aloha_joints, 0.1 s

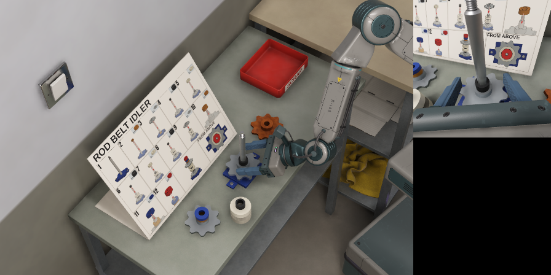R joints -29 50 43 117 -143 62 -42, 426 514 62, 73 53 -43, 59 -81 0, 76. Torso joints 454. Camera -399 1219 1621, 49 -35 -80, -64 -76 -6
[-0.502, 0.880, 0.747, 2.042, -2.498, 1.080, -0.735, 0.69, 0.454]

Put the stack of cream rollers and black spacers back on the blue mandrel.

[-0.510, 0.835, 0.769, 2.096, -2.479, 1.089, -0.726, 0.69, 0.454]
